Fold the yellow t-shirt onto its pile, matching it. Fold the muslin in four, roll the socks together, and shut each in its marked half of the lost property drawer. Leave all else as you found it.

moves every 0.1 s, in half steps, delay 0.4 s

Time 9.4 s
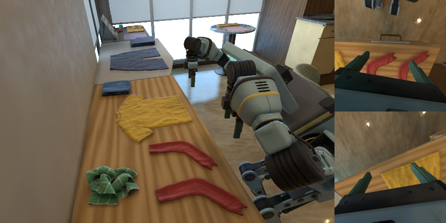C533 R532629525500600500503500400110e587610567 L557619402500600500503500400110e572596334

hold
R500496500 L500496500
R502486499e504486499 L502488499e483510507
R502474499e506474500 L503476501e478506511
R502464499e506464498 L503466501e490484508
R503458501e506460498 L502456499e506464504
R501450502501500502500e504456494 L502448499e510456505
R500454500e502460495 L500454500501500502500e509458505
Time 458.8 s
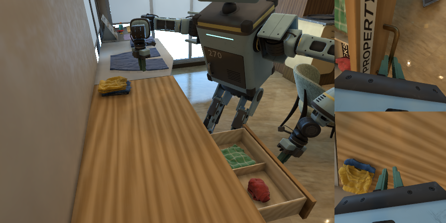C533 R461615543500600500571500429015e468563620 L622686416461592491589540522012e681570429

L438504485499504509500
L438502485499504509500
L438502485
L437502486499502509500
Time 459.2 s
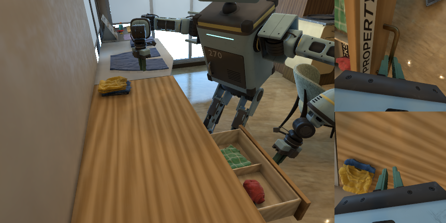C533 R461615543500600500571500429015e468563620 L614686415460591490588541522012e678572426

L438502485497502510500
L439502487
L439502487498504507500
L438502485499504509500
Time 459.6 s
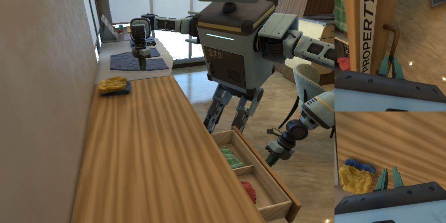C533 R461615543500600500571500429015e468563620 L605686412458590490587544521012e674575424

L438502485499502509500e465516482
L438502485497502510500
L438500485
L439500487498502507500
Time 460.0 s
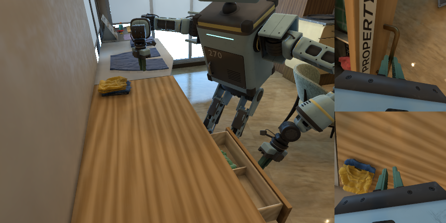C533 R461615543500600500571500429015e468563620 L596686410455589490586546521012e669578421

L439500487498502507500
L439500487497502510500
L439500487
L439500487499502509500
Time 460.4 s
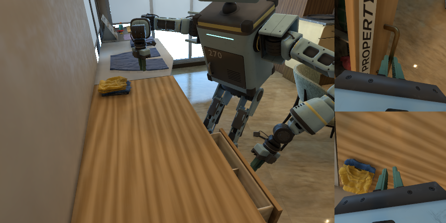C533 R461615543500600500571500429015e468563620 L587686408453588489585548521012e663581418

L442500488
L446500489498502507500
L456500492498502507500
L463498493498502507500
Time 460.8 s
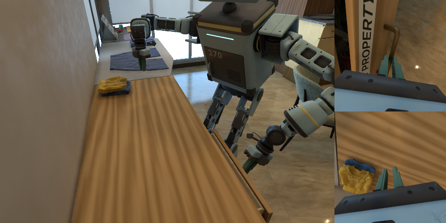C533 R461615543500600500571500429015e468563620 L578686406450586488584551520012e658583416

hold
hold
L479498495
hold
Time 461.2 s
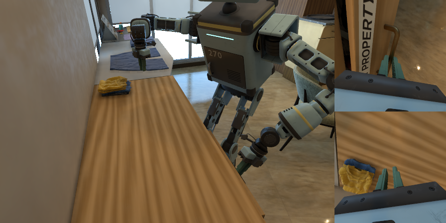C533 R461615543500600500571500429015e468563620 L573686405449585488583552520012e654585415

hold
hold
hold
hold
hold
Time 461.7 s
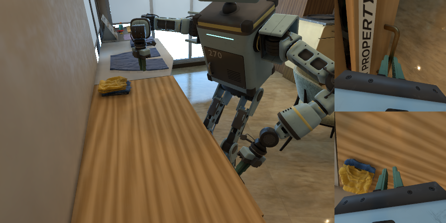C533 R461615543500600500571500429015e468563620 L572686405449585488583552520012e654585415

L477498496
L473498496
L470498495
L470498495
L470498495
L470498495
L470498495
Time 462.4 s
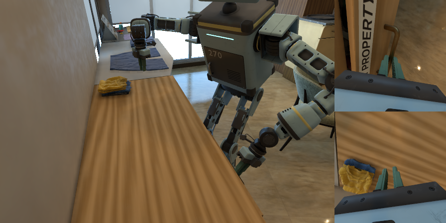C533 R461615543500600500571500429015e468563620 L571687405449585488583552520012e653586415

L473498496
L473498496e481502495
L471498496
L470498495
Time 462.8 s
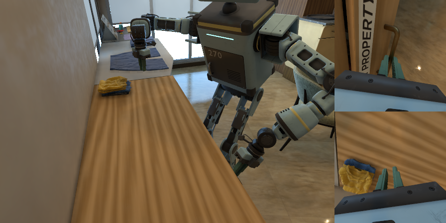C533 R461615543500600500571500429015e468563620 L569687404449585488583552520012e651586414

L471498496
L471498496
L471498496
L471498496
